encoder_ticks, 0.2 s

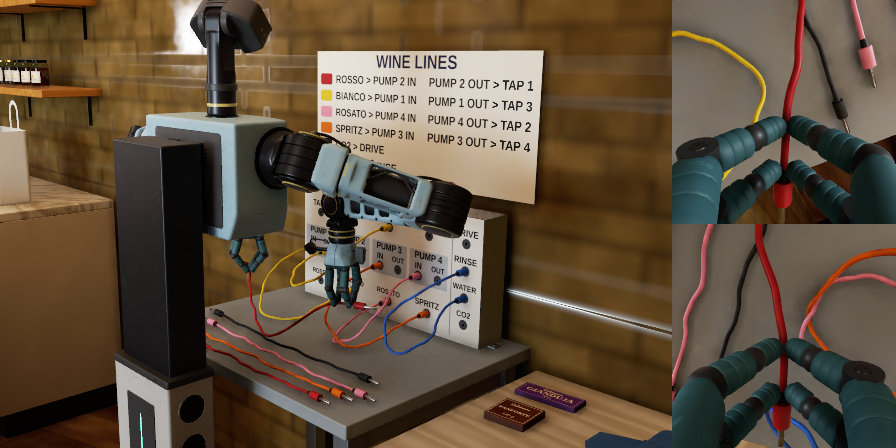R joints 66 48 -95 137 61 -88 68, 282 -122 132, 1 -3 -100, 92 38 0, 0, tips 19 -8 132, 19 8 132, -19 8 131, -19 -10 131. L joints 63 78 -91 140 65 -77 38, 296 247 132, 0 1 -100, -89 45 0, 0, tips 19 9 129, 19 -6 128, -19 -9 130, -19 9 130. Torso joints 833. Base. Camera -872 -1325 663, 67 71 -21, 73 -68 1
2794,2592,969,3606,2744,1044,2826,0,19,-8,132,19,8,132,-19,8,131,-19,-10,131,2763,2939,1016,3640,2785,1166,2477,0,19,9,129,19,-6,128,-19,-9,130,-19,9,130,833,0,0,2048

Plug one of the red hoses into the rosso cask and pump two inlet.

2833,2512,1000,3590,2803,999,2789,0,19,6,126,19,-10,123,-19,-8,124,-19,6,124,2804,2935,1051,3645,2848,1125,2373,0,19,3,126,19,3,124,-19,4,123,-19,-2,124,832,0,0,2048
